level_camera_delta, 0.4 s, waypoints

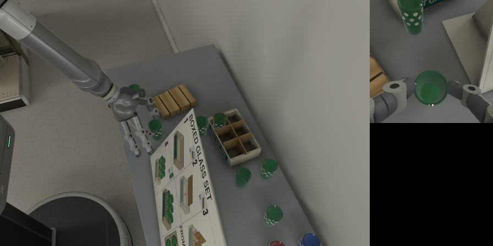R -125 883 562, 63 77 -13, -21 0 -98, 39, tips 0 -33 175, 30 113 166, 0 30 178, -30 113 166. Camera 964, -1 84 54, 100 2 0

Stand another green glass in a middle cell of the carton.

R500476500500500500486t500511497i500488507m500482495r500487508
